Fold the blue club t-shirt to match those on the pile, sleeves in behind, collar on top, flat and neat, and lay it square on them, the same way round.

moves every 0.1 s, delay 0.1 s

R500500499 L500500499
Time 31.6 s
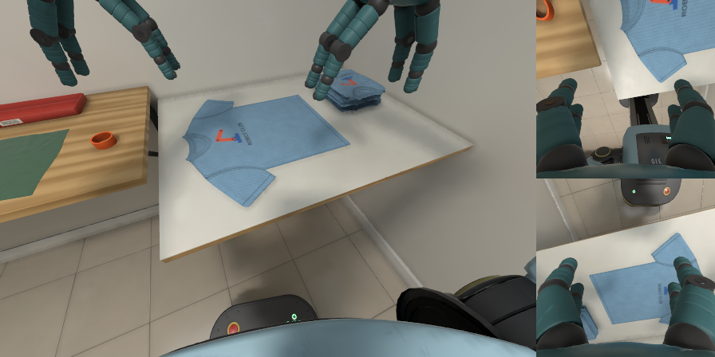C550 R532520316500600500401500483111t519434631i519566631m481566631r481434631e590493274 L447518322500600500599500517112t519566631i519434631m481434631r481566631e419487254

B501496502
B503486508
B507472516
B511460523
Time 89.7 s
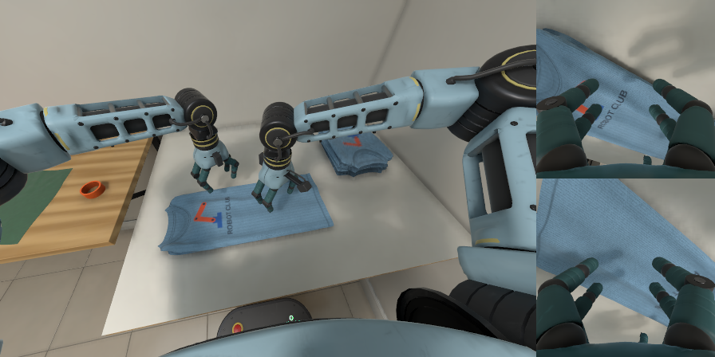C550 R504597319501600500429501430063t519460631i519540631m481540631r481461631e577522306 L463598335500600500576500565063t519540631i519460631m481460631r481540631e408531283

R482507479500518501500 L518507499500517500500
R482508480499518500500 L518507499500516500500
R482509480499517500500 L517507499500515500500
R482509481500516500500 L517508498500515499500
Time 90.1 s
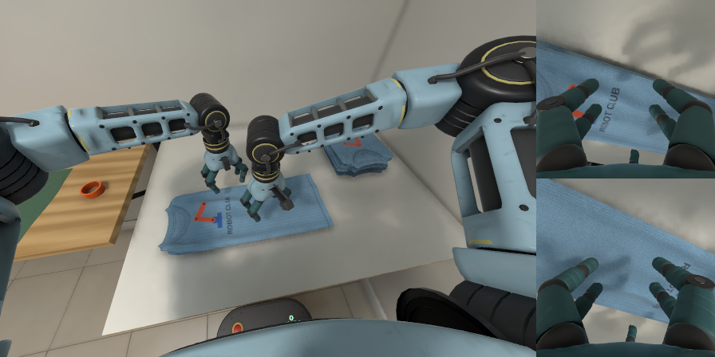C550 R498600312500600500415501447063t519460631i519540631m481540631r481461631e571520307 L469600335499600500588501548063t519540631i519460631m481460631r481540631e412532285

R483509482500516501500 L515508498501514499500
R484508483500515501500 L515508498501513499500
R484508484500514501500 L514507498501512500500
R484508483499512500500e471480493 L514507498500511500500
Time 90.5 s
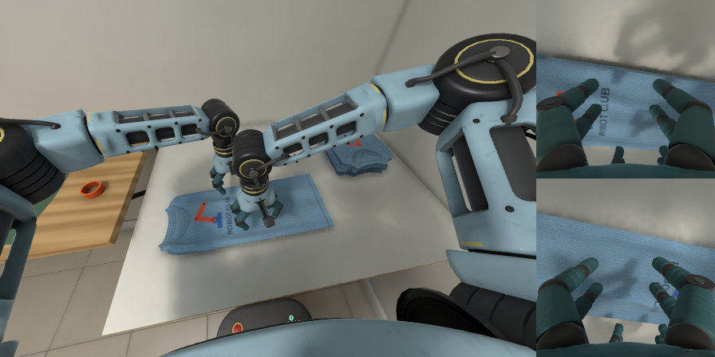C550 R492603306500600500407500463063t519460631i519540631m481540631r481461631e564520308 L475603335500600500594500534063t519540631i519460631m481460631r481540631e415534287

R485508484499511500500e459457479 L513507498500510500500
R487507487500511500500e454449469 L511506498500509500500
R491505492501510500500e462460471 L508505498500507500500
R495502497e478478482
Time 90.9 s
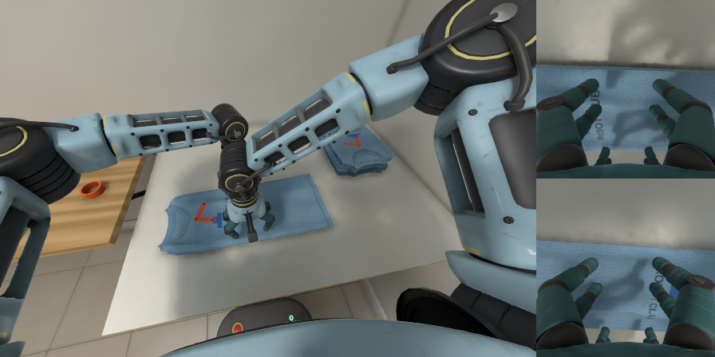C550 R487606301501600500403501476063t519460631i519540631m481540631r481461631e552510303 L479606334500600500597500522063t519540631i519460631m481460631r481540631e419536289

Re491491492 L503501499
R500500500500501501500
hold
hold
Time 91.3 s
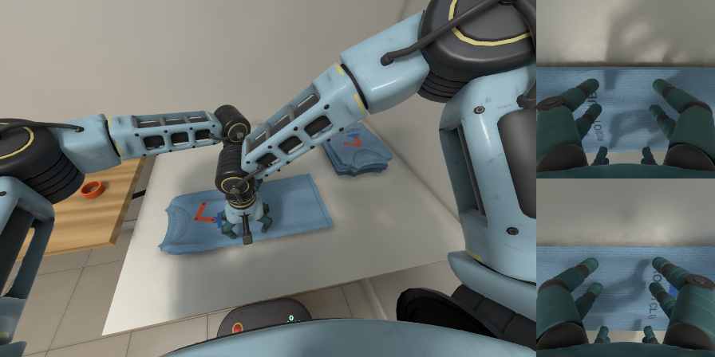C550 R486606301500600500402500480063t519460631i519540631m481540631r481461631e546504298 L480606334500600499598500520063t519540631i519460631m481460631r481540631e420536289

hold
R501502499 L500502499
R501504500 L500504499
R501507500 L500507499
R500508500 L500508499
